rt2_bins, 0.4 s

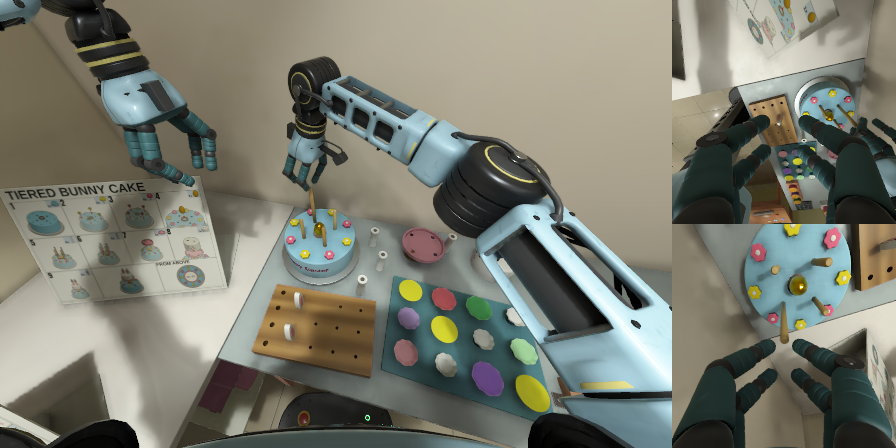R 579 72 238, 12 19 -97, -84 55 0, 16, tips 18 -16 131, 19 16 131, -19 16 131, -19 -16 131. L 443 233 362, -8 -16 -98, 89 -46 0, 29, tips 19 23 131, 19 -22 131, -19 -22 131, -19 23 131. Base. Camera 132 1 579, 66 -1 -75, -1 -100 0

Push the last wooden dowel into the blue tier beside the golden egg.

0 128 128 128 128 127 128 237 128 131 128 128 124 128 128 125 128 128 131 128 128 128 128 128 128 128 188 128 128 128 128 128 128 128 128 128 128 128 128 128 128 128
